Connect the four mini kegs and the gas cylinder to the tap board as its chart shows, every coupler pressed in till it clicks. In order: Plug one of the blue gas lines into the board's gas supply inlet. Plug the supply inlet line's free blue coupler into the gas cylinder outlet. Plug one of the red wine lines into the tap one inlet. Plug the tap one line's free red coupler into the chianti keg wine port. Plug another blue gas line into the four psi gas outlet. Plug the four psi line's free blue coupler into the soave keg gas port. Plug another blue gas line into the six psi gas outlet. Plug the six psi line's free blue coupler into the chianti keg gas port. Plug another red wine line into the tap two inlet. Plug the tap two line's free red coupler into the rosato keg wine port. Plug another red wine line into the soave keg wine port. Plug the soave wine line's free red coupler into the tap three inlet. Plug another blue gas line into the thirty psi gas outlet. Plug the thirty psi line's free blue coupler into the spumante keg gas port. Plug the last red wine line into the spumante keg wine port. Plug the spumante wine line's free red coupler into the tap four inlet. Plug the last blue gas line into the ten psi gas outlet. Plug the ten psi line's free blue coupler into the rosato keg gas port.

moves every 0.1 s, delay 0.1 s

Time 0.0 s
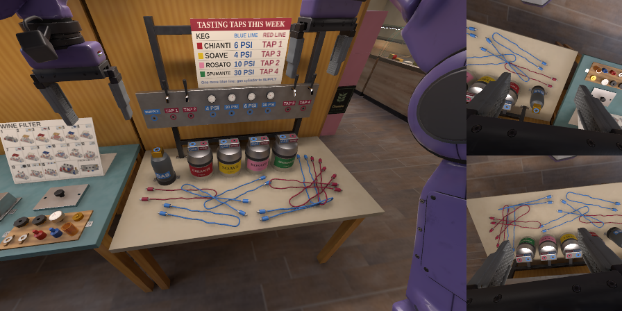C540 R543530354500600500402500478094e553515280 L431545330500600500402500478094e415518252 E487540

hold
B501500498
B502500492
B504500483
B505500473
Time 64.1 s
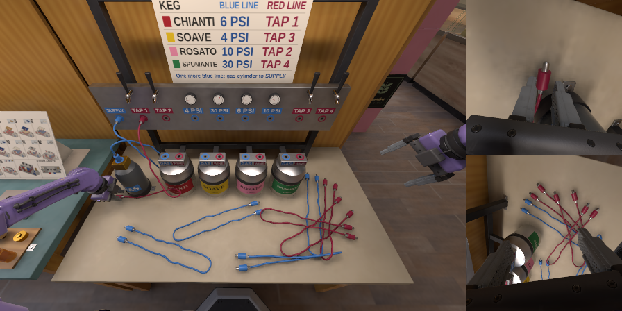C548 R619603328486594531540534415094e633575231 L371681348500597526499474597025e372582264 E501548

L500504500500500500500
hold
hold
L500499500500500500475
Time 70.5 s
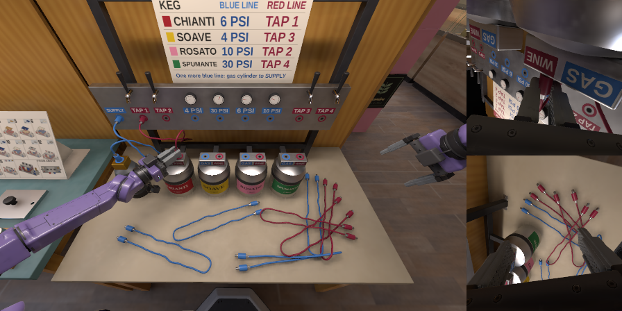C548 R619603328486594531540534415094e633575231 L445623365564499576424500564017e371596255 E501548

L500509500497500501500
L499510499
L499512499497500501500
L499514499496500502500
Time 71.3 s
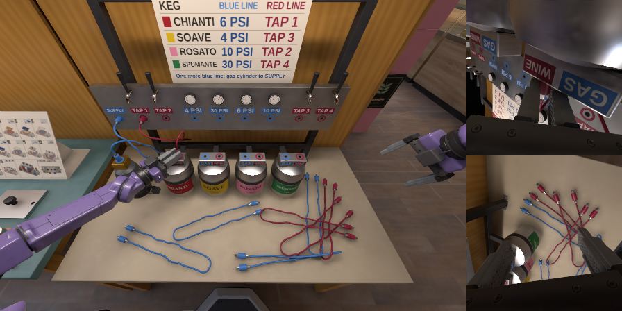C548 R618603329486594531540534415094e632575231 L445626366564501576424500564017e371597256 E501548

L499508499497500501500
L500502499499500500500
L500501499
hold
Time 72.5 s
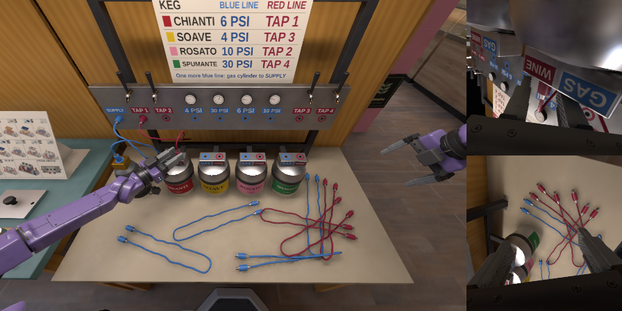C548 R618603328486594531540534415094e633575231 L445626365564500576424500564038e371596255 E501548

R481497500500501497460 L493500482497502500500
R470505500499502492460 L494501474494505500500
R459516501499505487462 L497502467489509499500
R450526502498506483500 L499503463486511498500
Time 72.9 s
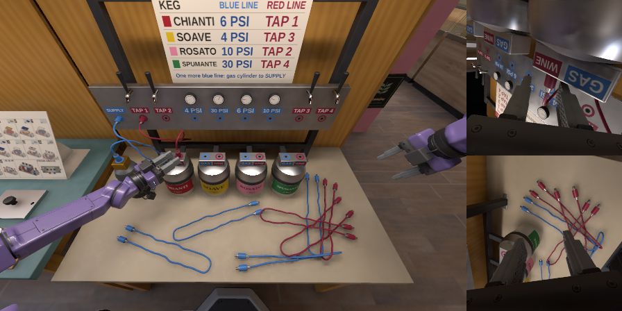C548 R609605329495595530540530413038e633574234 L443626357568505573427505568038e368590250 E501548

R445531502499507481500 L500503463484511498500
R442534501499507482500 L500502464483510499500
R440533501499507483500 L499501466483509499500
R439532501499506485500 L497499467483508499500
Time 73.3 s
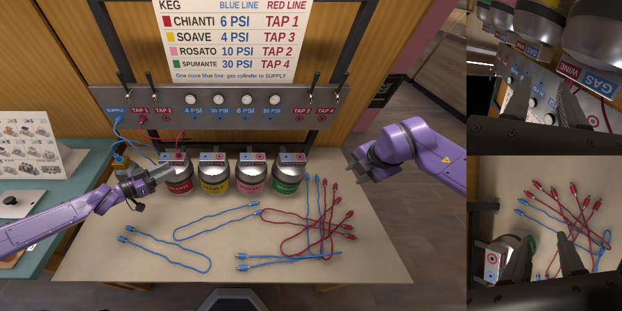C548 R588616329519594528537520409038e631571249 L443626344577517562436521574038e365580243 E501548

R438531502500505486500 L494498468482507499500
R437532502500505488500e465497571 L491496468480506500500
R437531502500505490500 L487493468479504500500
R436532502500504491500 L481490468477502500500
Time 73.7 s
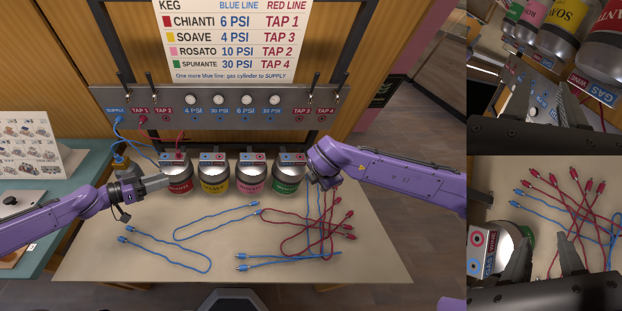C548 R566628330536590526534513407038e619569275 L440625332581530551441539571038e364573235 E501548

R436532503500504492500 L474486471475498501500e503465472
R436532503501503492500 L465481474474494501500e507459471
R436532504501503493500 L456477481474490502500e511454473
R436533504501503494500 L448473490477485502500
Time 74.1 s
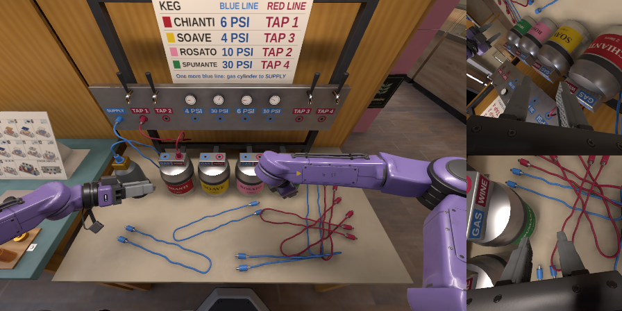C548 R543640331547585524531510405038e595572295 L429619322577546544436557552038e366559224 E501548

R437535505501503495500 L443472500480481503500
R439537506501503496500 L440472508485478504500
R445538506501502497500 L438474515489476505500e515468490
R454538506501502498500 L437476520493475506500e514470495
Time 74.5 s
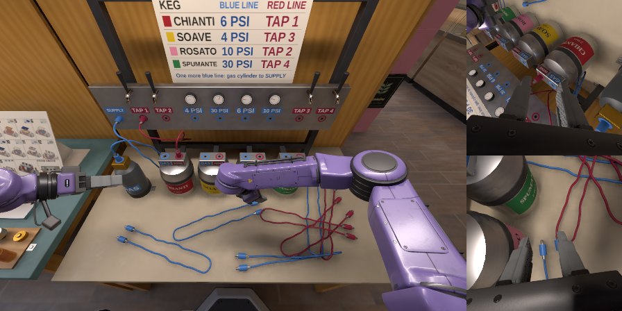C548 R523651333553582523527509404038e575578303 L410610323565558550426562524038e371548219 E501548

R468536505501501499500 L441479522497475506500e513474499
R482531505 L448483521499477506500
R492522504501500501500 L458487518501481506500
R498512503 L469492514502485505500
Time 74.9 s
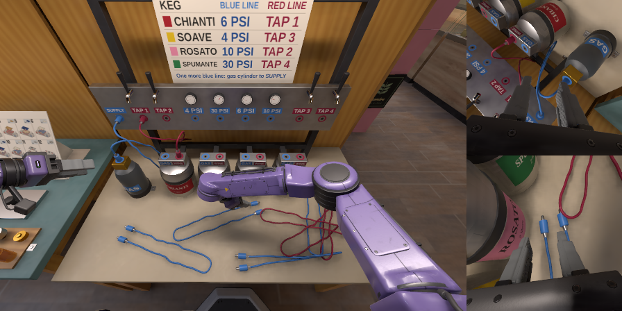C548 R512664334555580523526510404038e558588303 L389603331543564564418557498038e376539218 E501548

L480496509502490503500
L490499504
hold
hold
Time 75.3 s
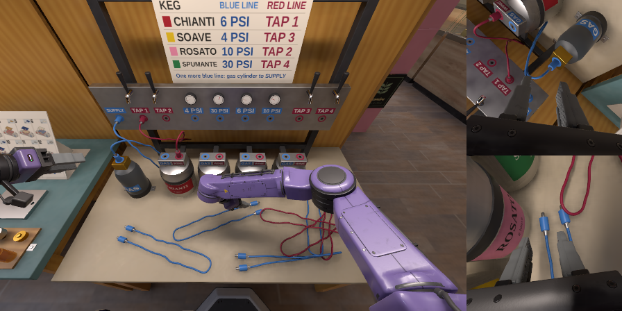C548 R511666335555580523526510404038e557590303 L382602334533564569417555489038e377536219 E501548

L501500500500500501500
hold
hold
hold
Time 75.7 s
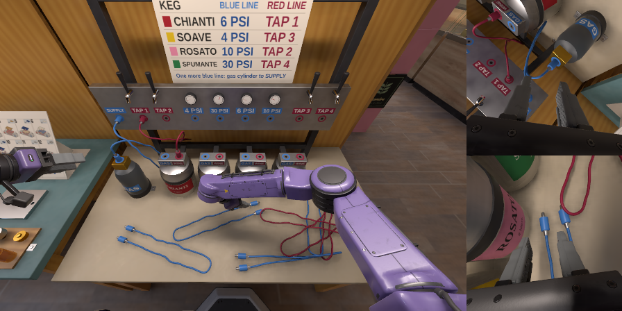C548 R511666335555580523526510404038e557590303 L382602334533564569417554489038e377536219 E501548

R506505502500500498494
R512510504499500497500
R519518506497501492500 L500500500
R522522507496502488500
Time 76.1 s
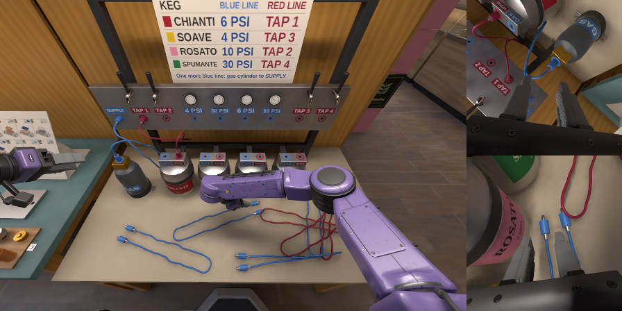C548 R515669336558578522526508404032e557592302 L382602334533564569417554489038e377536219 E501548

R521524506496502487500
R516522505497501490500
R511519503
R506516502499500498500
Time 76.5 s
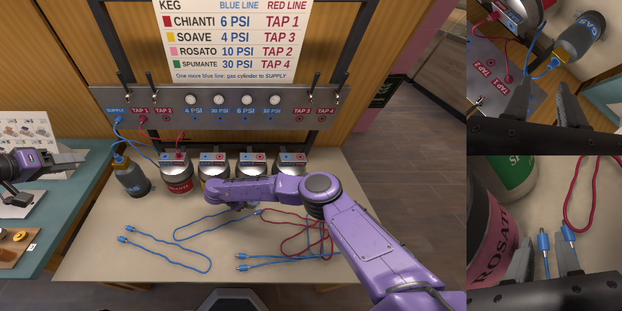C548 R521677338568571517524500403032e551596300 L382602334533564569417554489038e377536219 E501548

R504512501
R501509500
R500505500
hold
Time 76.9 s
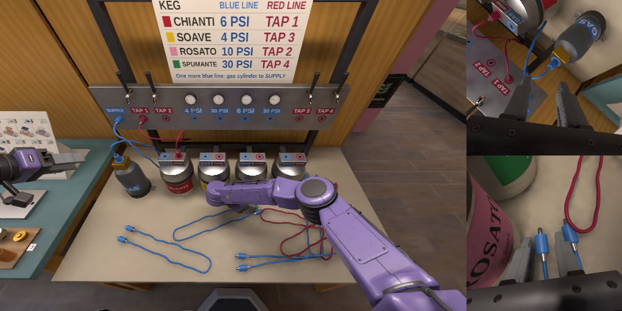C548 R522681338569571517524500403032e550599299 L382602334533564569417554489038e377536219 E501548

hold
R500500500500500500468
hold
hold
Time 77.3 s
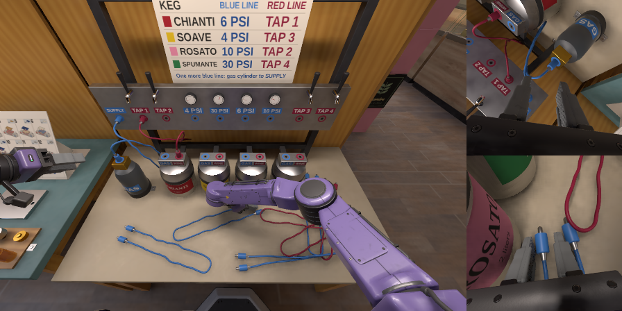C548 R522681338569571517524500403017e550599299 L382602334533564569417554489038e377536219 E501548

hold
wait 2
R500493498
R500484496501499501500
R497472495502496503500
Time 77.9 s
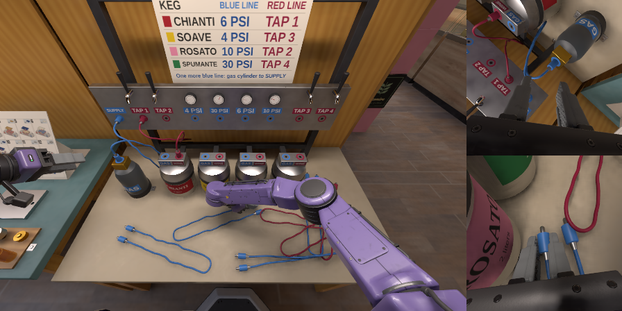C548 R522679338568571518525500403017e551597300 L382602334533564569417554489038e377536219 E501548

R494463494503491506500
R488455494505485510500
R483450494507480514500
R479448494509477516500
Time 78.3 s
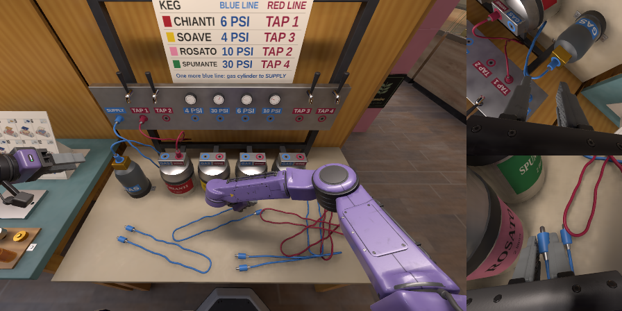C548 R518664336556576533540510409017e562586303 L382602334533564569417554489038e377536219 E501548

R476447495510475516500
R473447495511475515500
R470447496511475515500
R468447495512475514500
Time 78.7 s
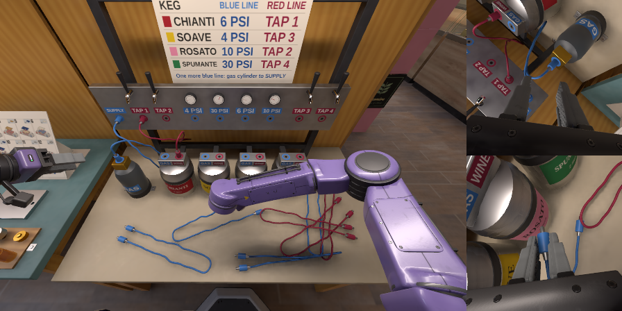C548 R508645334526579556562531428017e574577303 L382602334533564569417554489038e377536219 E501548

R467446495512475513500
R466444495512475511500
R464443496512476509500
R462442498512477507500
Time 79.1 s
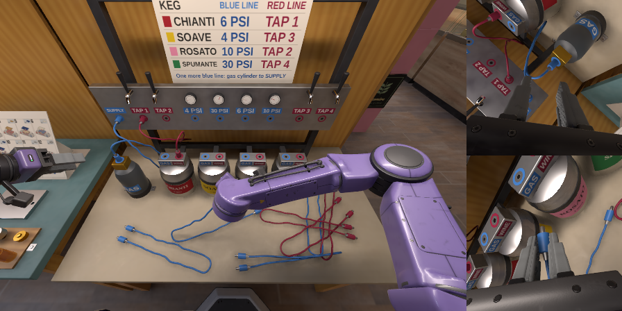C548 R498627332499572569573548451017e580572302 L382602334533564569417554489038e377536219 E501548

R459443500511477505500
R457445508511478502500
R454451517510480499500
R454462531508483496500
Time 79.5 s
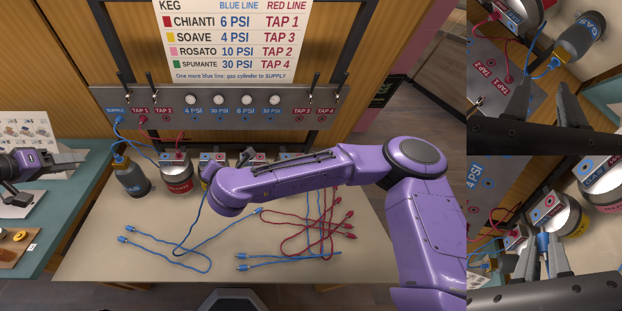C548 R481605334473560575581556484017e579566302 L382602334533564569417554489038e377536219 E501548

R455474543506486493500
R461489554503490491500
R467499561501493491500
R476509565499496491500
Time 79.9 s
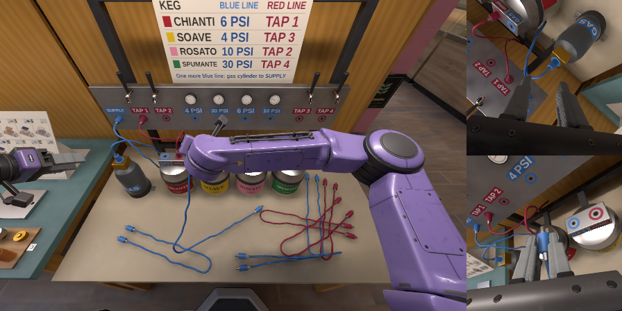C548 R466598352469560574588547498017e567565303 L382602334533564569417554489038e377536219 E501548

R483515566499497491500
R491517560499499493500
R496516553499500495500
R499512541499500497500
